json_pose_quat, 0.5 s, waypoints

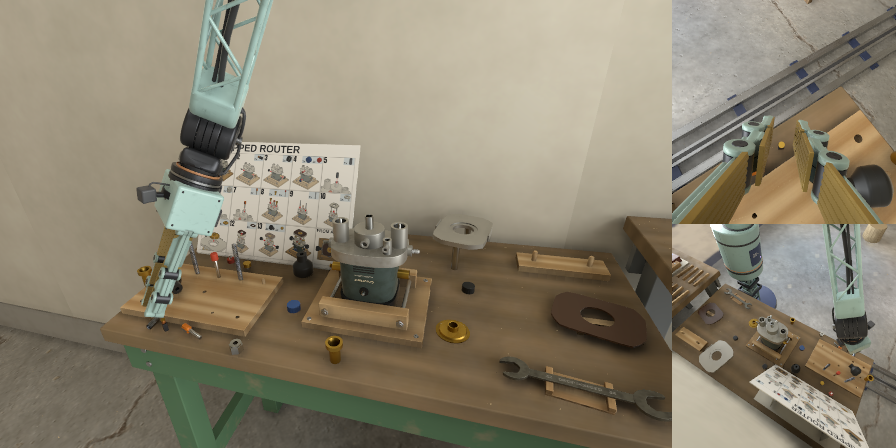R 953 -297 836, 32 37 -87, 76 -65 0, 26. Base. Camera 429 156 1276, 29 -85 -45, -95 -29 -6
{"arm": {"position": [0.953, -0.297, 0.836], "rotation": [0.107, -0.879, -0.402, -0.233], "gripper": 0.026}, "base": [0.000, 0.000, 0.000]}

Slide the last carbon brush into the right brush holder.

{"arm": {"position": [0.953, -0.297, 0.810], "rotation": [0.113, -0.869, -0.424, -0.231], "gripper": 0.000}}
